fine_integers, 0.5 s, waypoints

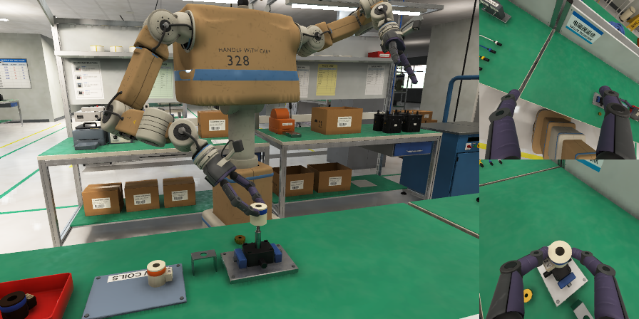R 427 -190 149, 56 51 -65, 67 -74 0, 30, tips 0 -23 146, 0 24 146. L 369 371 455, 60 -21 -77, 16 -91 37, 126, tips 0 75 146, 0 -74 147. Base. Camera 955 -515 419, -85 46 -25, 47 88 0
42725,-18990,14877,-24308,-9407,-11259,3015,0,-2250,14561,0,2425,14624,36943,37141,45528,26661,3919,8622,12610,0,7457,14601,0,-7408,14653,0,0,0

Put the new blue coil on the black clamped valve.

42786,-19042,13650,-24308,-9382,-11256,1516,0,-497,13914,0,-29,13724,37001,37048,45535,26666,3917,8630,12610,0,7458,14600,0,-7410,14652,15,69,9
